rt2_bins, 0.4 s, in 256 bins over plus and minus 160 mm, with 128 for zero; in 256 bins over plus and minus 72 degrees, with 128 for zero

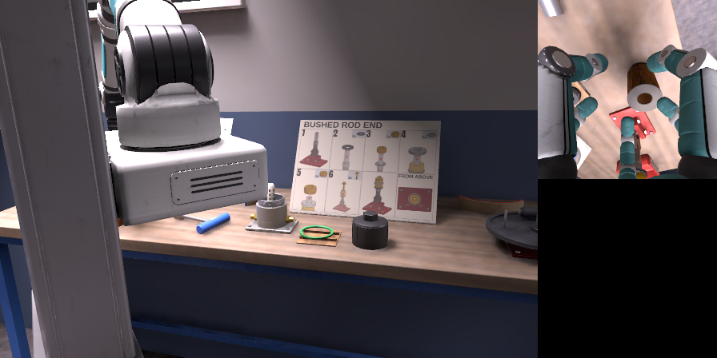R 92 647 954, 0 -1 -100, -81 59 -1, 75, tips 0 -45 147, 43 -14 147, 26 37 147, -27 37 146, -43 -14 146. Camera -113 -629 1268, 45 86 -26, 88 -47 -4

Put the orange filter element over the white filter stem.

0 98 150 109 129 128 132 135 128 128 128 128 128 128 128 128 128 128 128 128 128 128 128
